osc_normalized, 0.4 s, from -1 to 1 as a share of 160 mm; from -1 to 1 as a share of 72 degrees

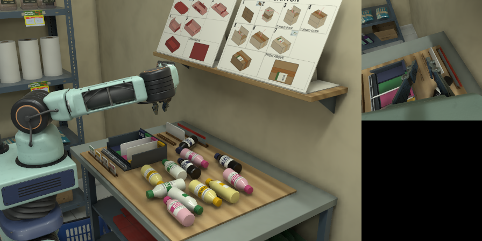R 616 277 183, 26 60 -76, 97 -16 20, 30. Base. Camera -231 -1136 726, 53 78 -34, 83 -56 -1

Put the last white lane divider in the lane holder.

[0.408, 0.062, -0.402, -0.009, 0.051, 0.109, 0.57, 0.000, 0.000, 0.000]
